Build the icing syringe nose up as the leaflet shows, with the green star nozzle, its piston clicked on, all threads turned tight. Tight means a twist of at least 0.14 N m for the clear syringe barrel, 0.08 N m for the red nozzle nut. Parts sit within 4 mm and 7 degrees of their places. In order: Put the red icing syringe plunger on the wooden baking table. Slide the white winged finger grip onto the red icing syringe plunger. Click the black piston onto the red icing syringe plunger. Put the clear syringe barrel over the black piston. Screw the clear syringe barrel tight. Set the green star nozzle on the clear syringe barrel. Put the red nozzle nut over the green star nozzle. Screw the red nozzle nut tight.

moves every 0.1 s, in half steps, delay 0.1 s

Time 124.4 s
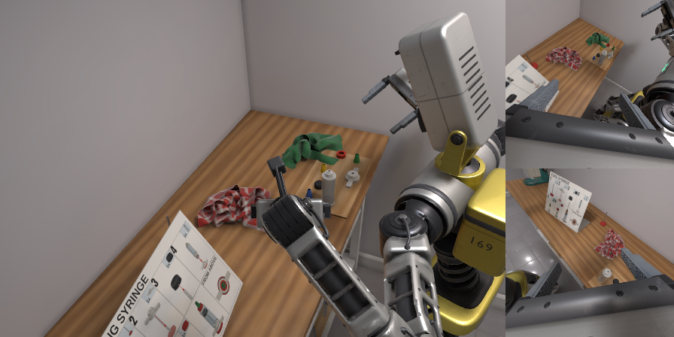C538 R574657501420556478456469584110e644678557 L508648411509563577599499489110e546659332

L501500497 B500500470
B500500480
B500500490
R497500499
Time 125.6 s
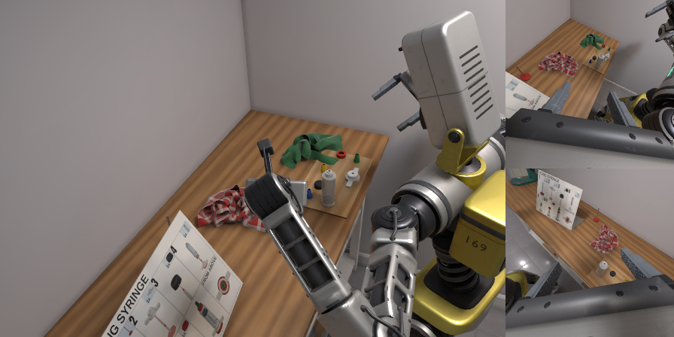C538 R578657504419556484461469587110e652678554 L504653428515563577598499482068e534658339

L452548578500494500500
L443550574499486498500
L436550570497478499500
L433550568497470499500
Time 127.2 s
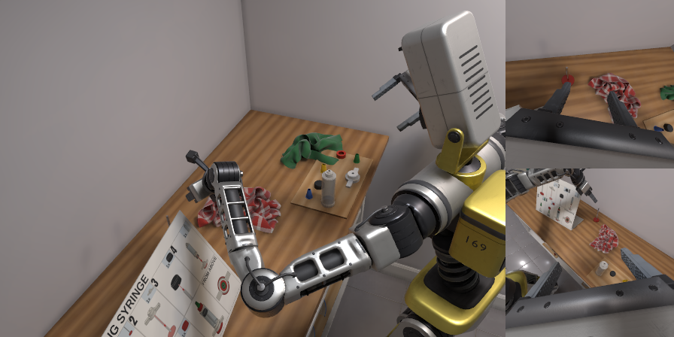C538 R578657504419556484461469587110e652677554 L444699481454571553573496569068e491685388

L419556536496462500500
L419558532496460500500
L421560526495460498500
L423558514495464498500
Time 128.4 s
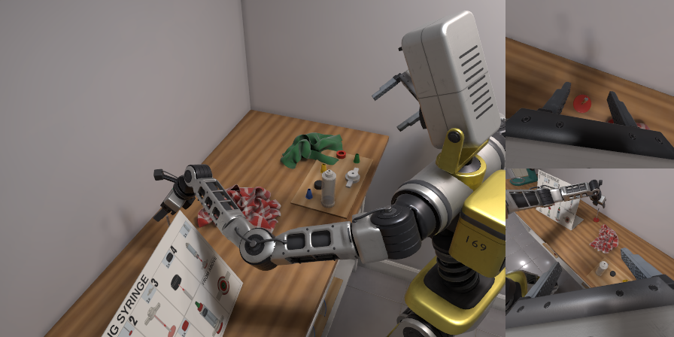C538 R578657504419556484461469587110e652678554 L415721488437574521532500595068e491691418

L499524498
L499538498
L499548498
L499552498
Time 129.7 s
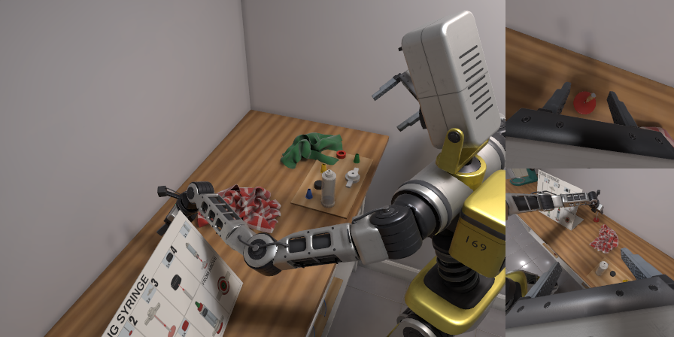C538 R578657504419556484461469587110e652678554 L414736487437574521532500595042e493696419

L500500500500500500472
hold
hold
hold
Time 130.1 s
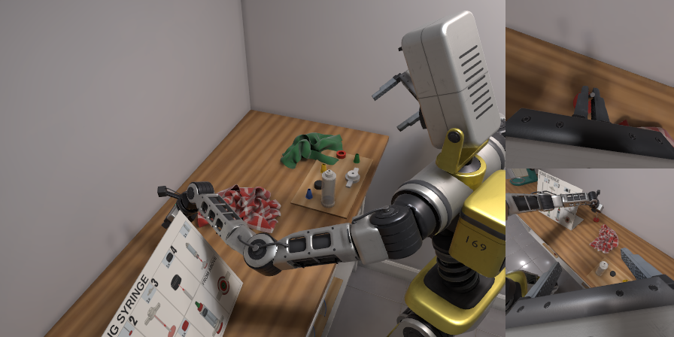C538 R578657504419556484461469587110e652678554 L414736487437574521532500595007e493696419

hold
L501486502500502500500
L505472502500506500500
L515448503500512500500
L529430507500520500500
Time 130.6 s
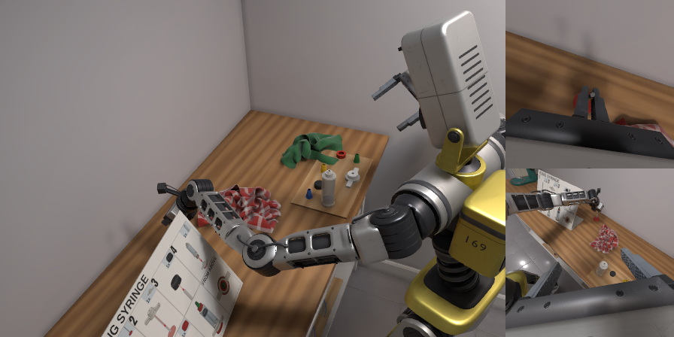C538 R578657504419556484461469587110e652678554 L416730488438574524537500593007e492694416

L548426512500526500500
L568432515500530500500
L583446517500534500500
L593458519499534498500
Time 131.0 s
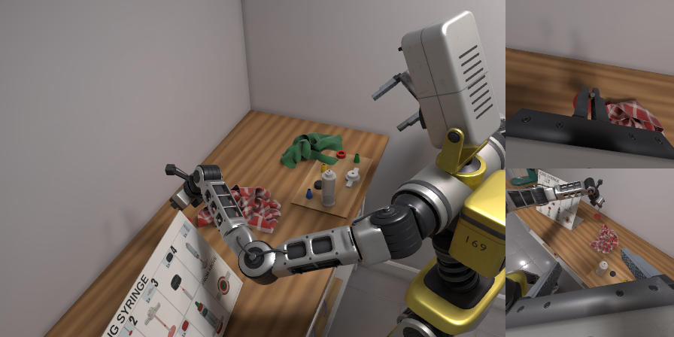C538 R578657504419556484461469587110e652678554 L430715491444574538556501583007e491691407

L600470519499534498500
L606480521500534500500
L606488521502534499500
L606494521501534497500
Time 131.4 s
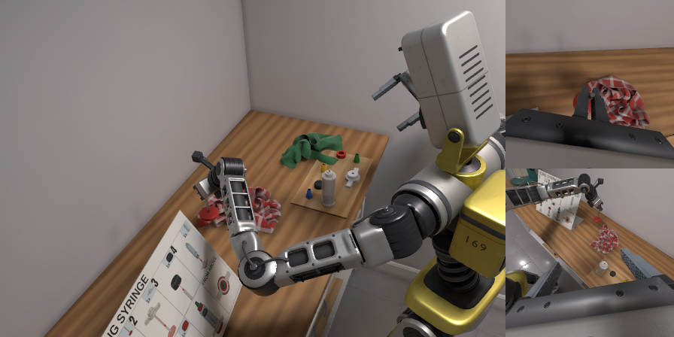C538 R578657504419556484461469587110e652678554 L452710495455574550575501566007e491691400

L608500520499534498500
L609504519500532500500
L609508519500532500500
L608512520499534498500
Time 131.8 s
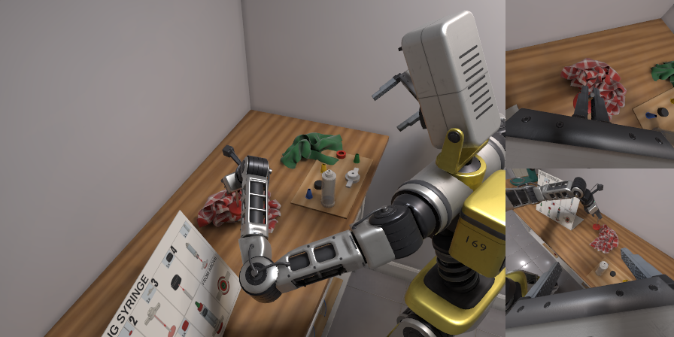C538 R578657504419556484461469587110e652678554 L476710499469574560589501545007e492693398

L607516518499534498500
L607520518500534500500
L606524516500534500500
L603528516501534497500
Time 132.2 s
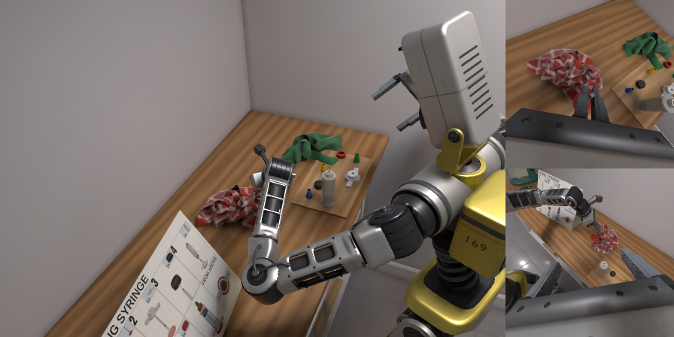C538 R578657504419556484461469587110e652678554 L502716503488574566598501518007e493697400

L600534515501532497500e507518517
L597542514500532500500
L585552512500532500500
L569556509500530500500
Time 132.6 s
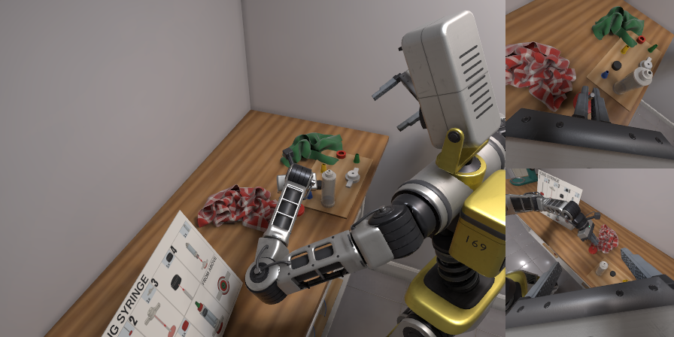C538 R578657504419556484461469587110e652677554 L520724506502574567600500496007e495702404

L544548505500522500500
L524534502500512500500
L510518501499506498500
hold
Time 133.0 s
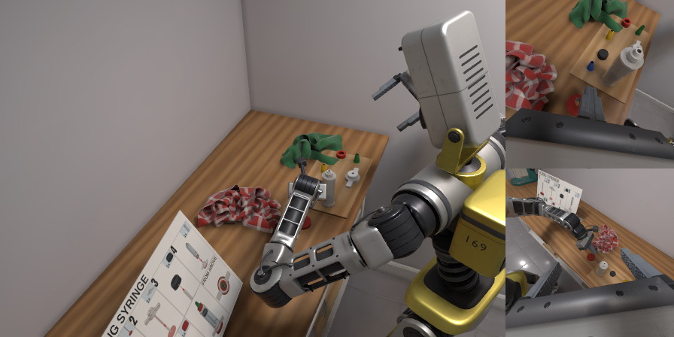C538 R578657504419556484461469587110e652678554 L527732507510574566599500485000e497705404

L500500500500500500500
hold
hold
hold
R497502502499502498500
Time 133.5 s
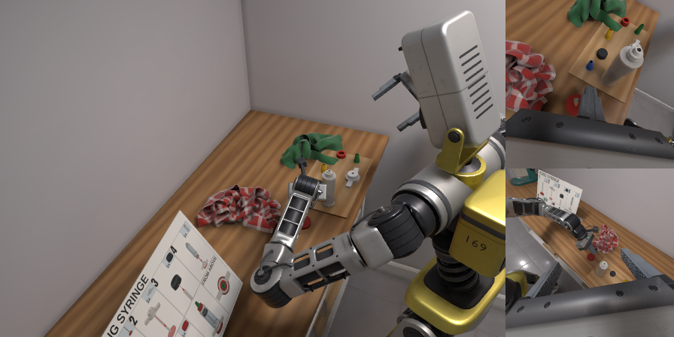C538 R578657504419556484461469587110e652678554 L527732507510574566599500485000e497705404

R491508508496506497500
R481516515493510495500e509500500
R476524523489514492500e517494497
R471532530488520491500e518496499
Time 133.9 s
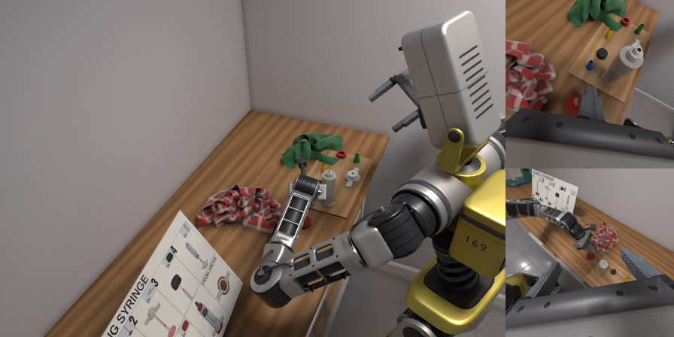C538 R574661507420559486466476591110e653677554 L527732507510574566599500485000e497705404

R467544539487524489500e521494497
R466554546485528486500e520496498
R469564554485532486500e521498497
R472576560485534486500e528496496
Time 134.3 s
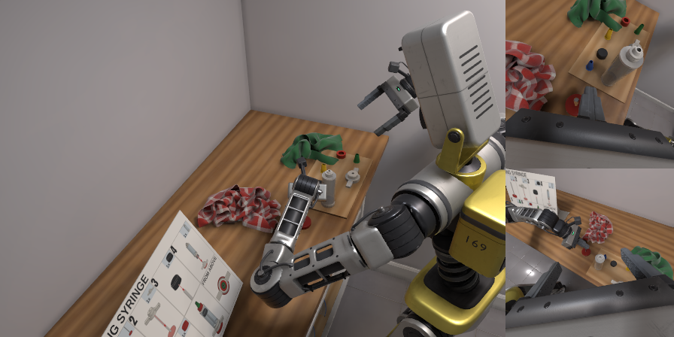C538 R567672517425566496484488598110e657676554 L527732507510574566599500485000e497705404

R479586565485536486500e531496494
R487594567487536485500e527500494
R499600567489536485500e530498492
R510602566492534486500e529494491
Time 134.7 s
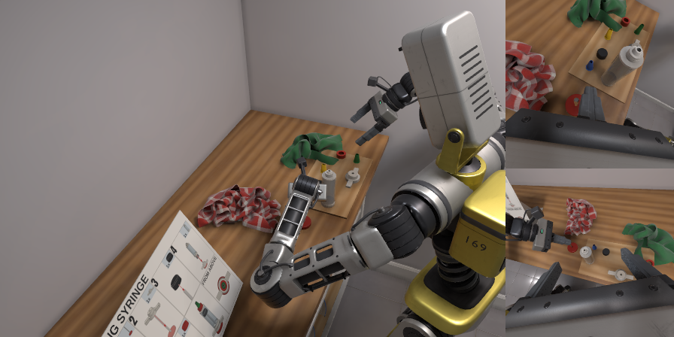C538 R564693531433574508510499599110e664676552 L527732507510574566599500485000e497705404

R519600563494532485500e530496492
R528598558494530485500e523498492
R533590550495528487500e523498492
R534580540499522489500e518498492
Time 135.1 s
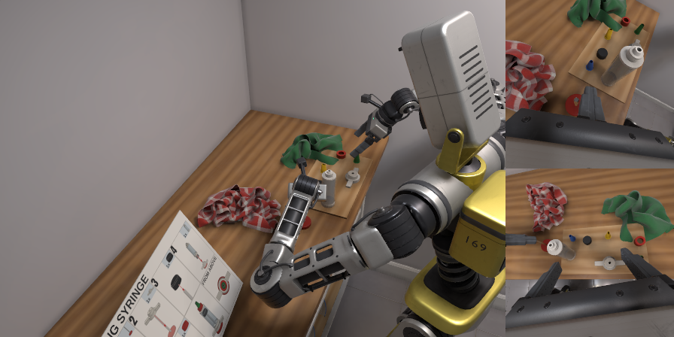C538 R569714544444581518533502594110e670675551 L527732507510574566599500485000e497705404

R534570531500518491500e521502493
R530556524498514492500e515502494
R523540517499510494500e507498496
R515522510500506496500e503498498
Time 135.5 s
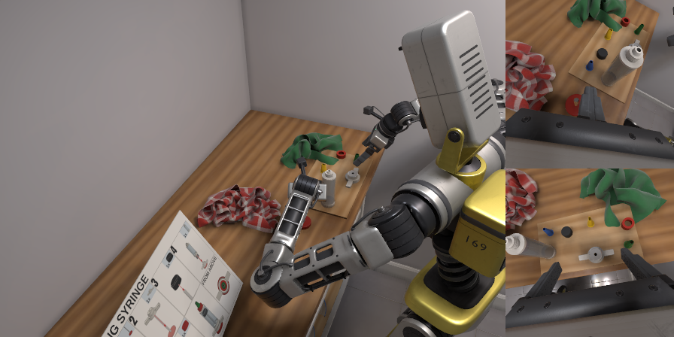C538 R575727549451584523543500590110e673675549 L527732507510574566599500485000e497705404

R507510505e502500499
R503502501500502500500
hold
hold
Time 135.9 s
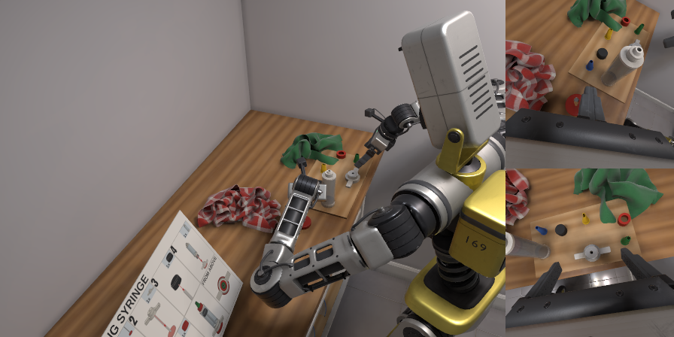C538 R576728550452585524545500589110e673675549 L527732507510574566599500485000e497705404

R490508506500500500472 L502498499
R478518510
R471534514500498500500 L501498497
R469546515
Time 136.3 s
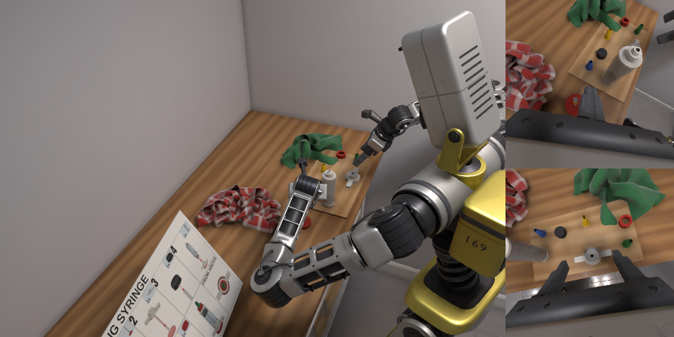C538 R572732552452585524544500590082e669677550 L527731506510574566599500485000e497705404

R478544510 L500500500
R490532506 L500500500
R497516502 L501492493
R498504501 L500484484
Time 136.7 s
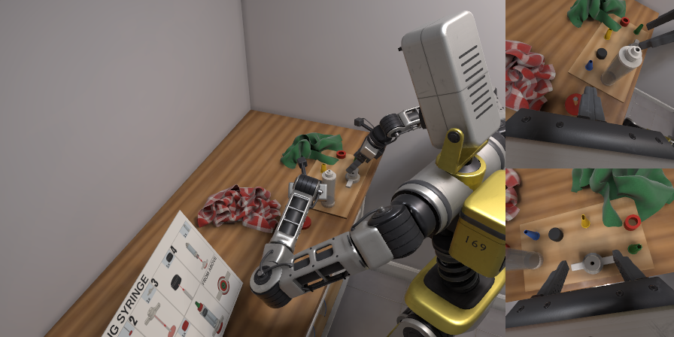C538 R569739554452585523544500590082e666681551 L527731506510574566599500485000e496705404

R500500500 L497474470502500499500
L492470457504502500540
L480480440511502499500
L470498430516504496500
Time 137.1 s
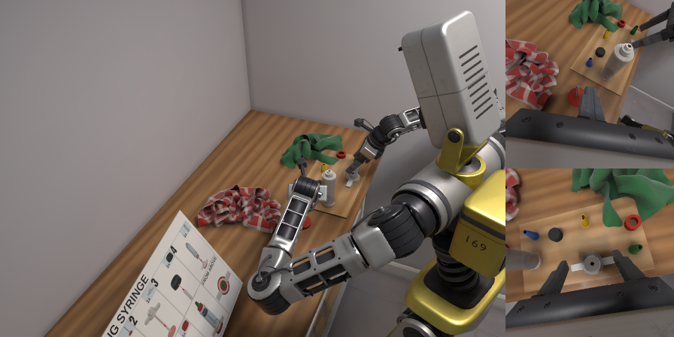C538 R569739554452585523544500590082e666681551 L525726496511572569599500484000e495699392

L465522430519506496500
L466544436521504497500
L473560451523504496500
L481566467520504495500
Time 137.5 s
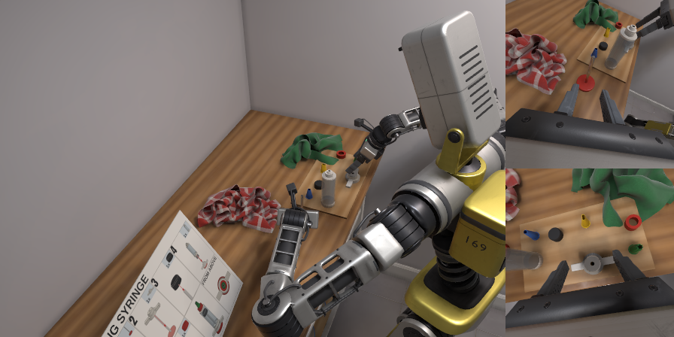C538 R569739554452585523544500590082e666681551 L518734483515560579598500481040e500688369

L487554482514504497500
L493538492509502500500
L496520497504500500500
hold
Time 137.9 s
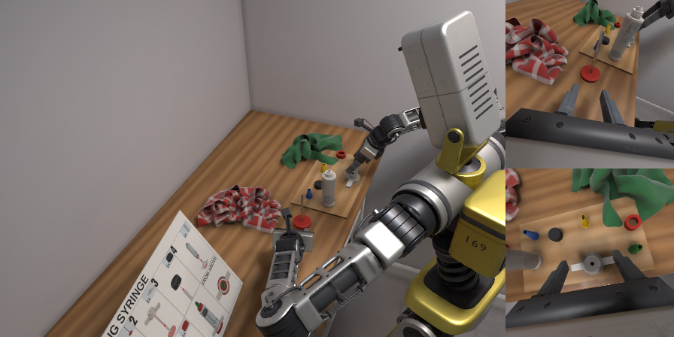C538 R569739554452585524544500590082e666681551 L516743480518553583598500479040e501688367

hold
hold
R500514500
R500530500
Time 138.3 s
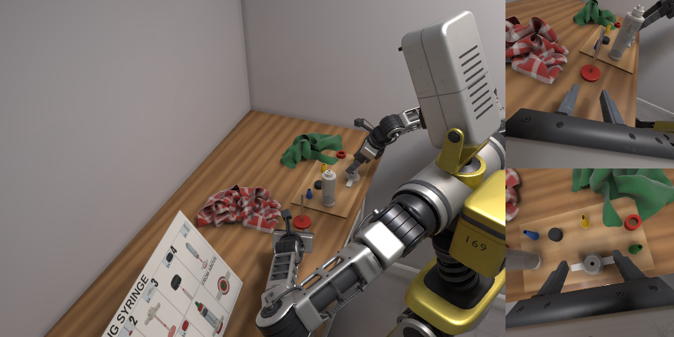C538 R569740554452585524544500590082e666681551 L516743480518553583598500479040e501688367

R500544500
R500548500
R502536499
R502520499e496502500
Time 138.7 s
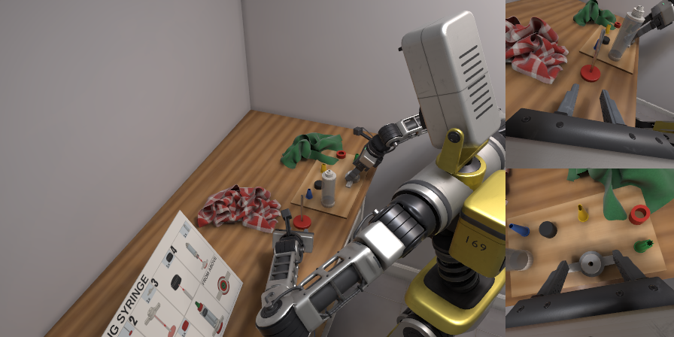C538 R569749554452585523544500590082e665685551 L516743480518553583598500479040e501688368

R500508500
hold
hold
R500500500500500500460
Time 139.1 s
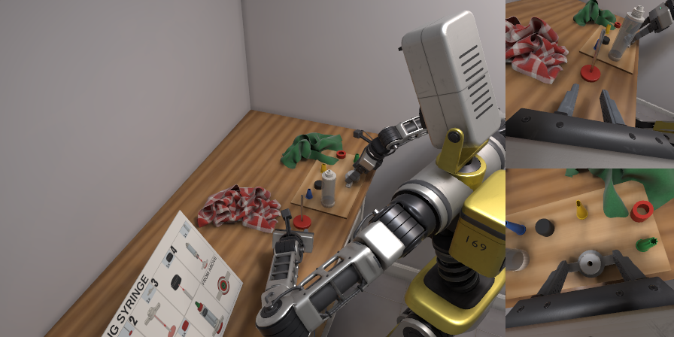C538 R569750554452585524544500590082e664685551 L516743480518553583598500479040e501687368

R500500500500500500460
R500500500500500500464
hold
hold
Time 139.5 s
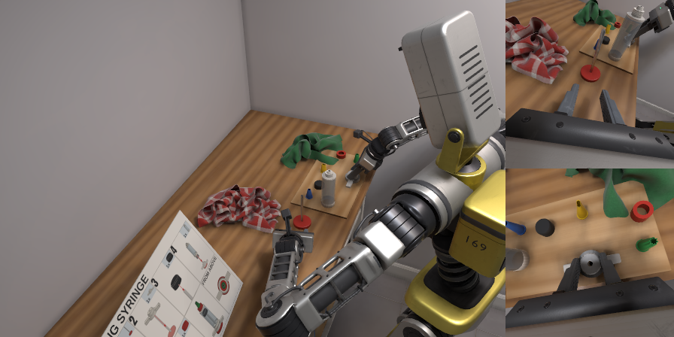C538 R569750554452585524544500590037e664685551 L516743480518553583598500479040e501688368

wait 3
R503490496
R505478493
R508458482500498500500
R514442467499496498500
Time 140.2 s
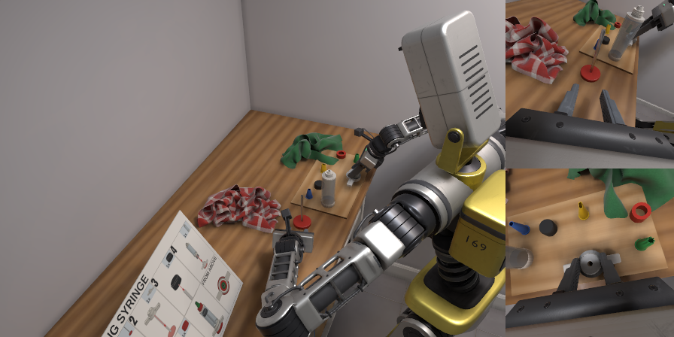C538 R570745551452585523543500590037e666683551 L516743480518553583598500479040e501688368

R508434449500494500500
R501432437500494500500
R490436430500496500500 L500500500
R480442424500494500500e451484514
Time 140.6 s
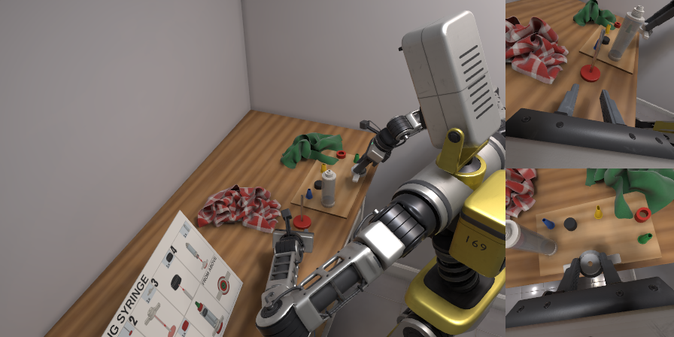C538 R571731538451585521540500592037e665679551 L516743480518553583598500479040e501688368

R470448423499494498500
R461452423499494498500
R454456423500494500500
R450460423500494500500
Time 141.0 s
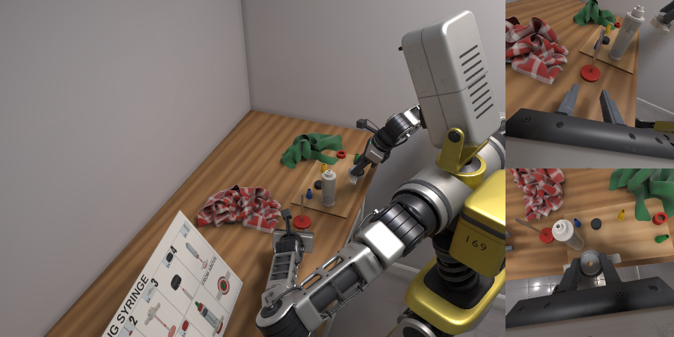C538 R563720521451585519536500593037e647677555 L516743480518553583598500479040e501687368

R444466426500494500500e390484496
R439472429500494500500e388484485
R432478433498494501500e396488478
R425486441499494503500
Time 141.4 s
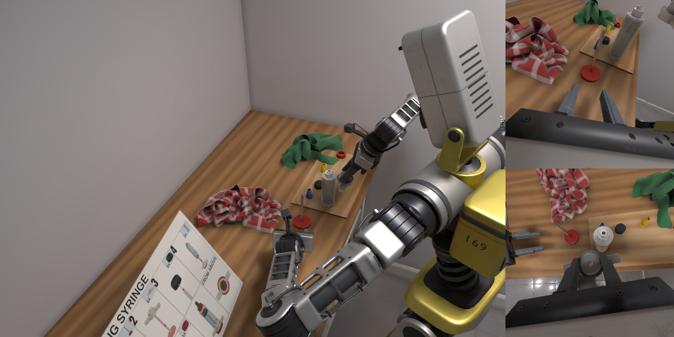C538 R550714505450585517532500595037e623674552 L516743480518553583598500479040e501688368

R425496457501494502500
R430506473500494500500
R446512489
R466512501
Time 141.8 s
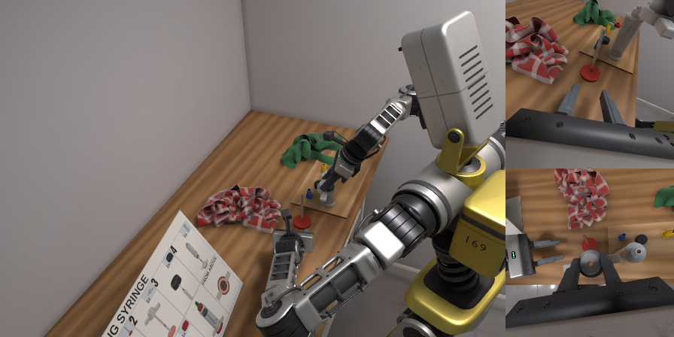C538 R535714499450585515528500596037e609674546 L516743480518553583598500479040e501688367

R484506504
hold
hold
hold
R492502502
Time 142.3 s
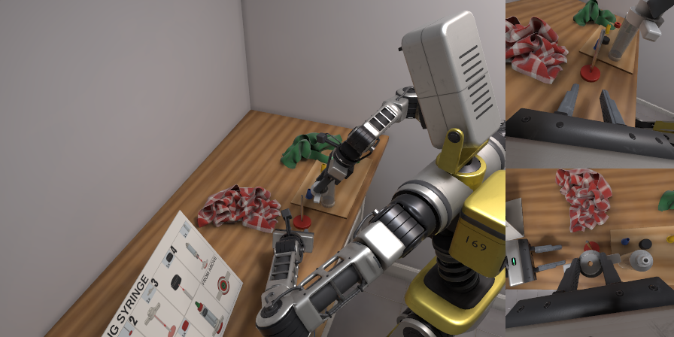C538 R533715499449585515528500596037e608675545 L516743480518553583598500479040e501688367

R480504505
R461506508
R451508511501498502500
R453512510
